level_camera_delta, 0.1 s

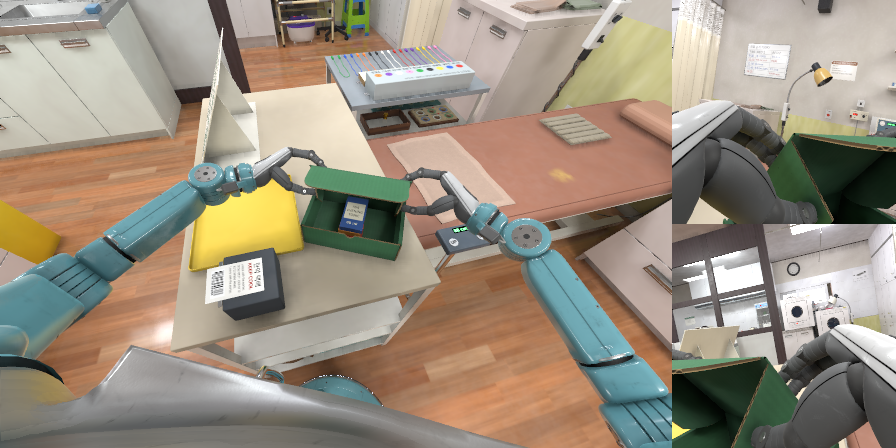R 153 396 365, -87 44 23, 4 -41 91, 43, tips 15 18 125, 21 76 126, 4 76 126. L -45 395 412, 89 43 -17, -37 42 -83, 43, tips 15 -18 124, 21 -76 125, 4 -76 125. Base. Head 12 54. Camera 554, 0 81 59, 100 0 0

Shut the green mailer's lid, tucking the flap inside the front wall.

R498520491500500500499t500500500i500499500m500498500 L498520491500500500499t500500500i500501500m500501500 B500500500
